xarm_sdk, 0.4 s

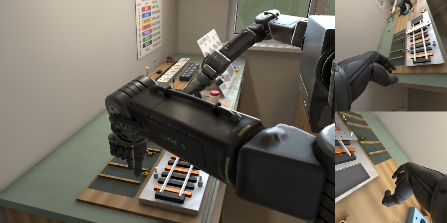R 459 -213 78, -2 1 -100, 94 34 -2, 22, tips 13 15 91, 14 64 92, 5 36 62, -8 34 55, -18 33 50. L 453 301 173, 0 0 -100, -58 82 1, 16, tips 13 -25 105, 20 -53 105, 5 -53 105, -9 -34 55, -18 -33 50. Base. Camera 248 750 514, 27 -87 -41, -96 -30 0
right.set_servo_cartesian([458.9, -213.4, 77.9, -179.0, -1.1, 109.6])
right.set_gripper_position(236)
right.move_thumb(13.3, 14.8, 90.8)
right.move_index(13.7, 63.6, 91.7)
right.move_middle(4.7, 36.1, 62.1)
right.move_ring(-8.0, 33.6, 55.2)
right.move_little(-17.6, 32.6, 49.8)
left.set_servo_cartesian([453.0, 300.9, 172.8, 179.7, 0.0, -144.8])
left.set_gripper_position(164)
left.move_thumb(12.5, -25.1, 104.7)
left.move_index(19.6, -53.2, 105.2)
left.move_middle(5.1, -53.4, 105.3)
left.move_ring(-8.5, -34.3, 55.3)
left.move_little(-17.5, -33.2, 50.1)
base.move(0.0, 0.0, 0.0)

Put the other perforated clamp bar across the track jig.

right.set_servo_cartesian([486.3, -309.3, 73.3, -178.9, -0.2, 76.1])
right.set_gripper_position(232)
right.move_thumb(13.3, 15.4, 90.8)
right.move_index(14.0, 63.0, 91.7)
right.move_middle(4.7, 36.1, 62.2)
right.move_ring(-8.1, 33.6, 55.2)
right.move_little(-17.4, 32.6, 49.8)
left.set_servo_cartesian([453.2, 300.9, 172.8, 179.7, 0.0, -144.8])
left.move_thumb(12.6, -25.1, 104.7)
left.move_index(19.7, -52.7, 105.5)
left.move_middle(5.1, -53.9, 105.7)
left.move_ring(-8.6, -34.4, 54.5)
left.move_little(-17.6, -33.2, 49.9)
base.move(0.0, 0.1, 0.0)
